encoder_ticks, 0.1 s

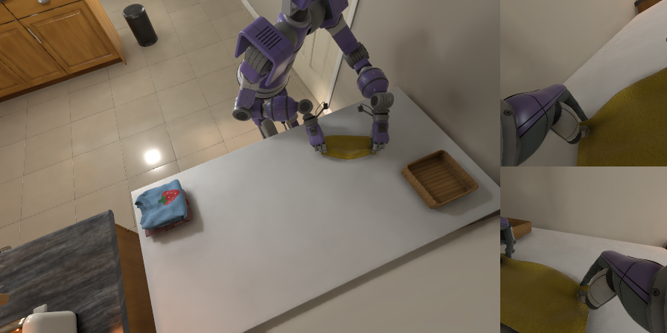R joints -1 11 -33 126 -50 -74 92, 357 -123 820, 43 12 -89, 63 -75 20, 0, tips 16 39 122, 16 60 124, 7 43 65, -10 41 57. L joints 52 25 -48 89 47 -45 -12, 527 4 821, 14 -16 -98, -62 75 -22, 0, tips 13 -36 123, 17 -56 124, 6 -43 65, -10 -41 57. Torso joints 468. Base. Camera 565 -756 1833, -37 30 -88, 75 66 -9
2041,2176,1676,3476,1482,1210,3096,0,16,39,122,16,60,124,7,43,65,-10,41,57,2644,2330,1500,3060,2586,1541,1911,0,13,-36,123,17,-56,124,6,-43,65,-10,-41,57,468,0,0,2048

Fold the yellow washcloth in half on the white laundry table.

2049,2194,1651,3465,1462,1201,3127,0,16,46,120,17,50,122,7,44,64,-10,42,57,2634,2335,1501,3058,2596,1560,1900,0,16,-42,121,17,-51,123,6,-44,63,-10,-42,56,469,0,0,2048
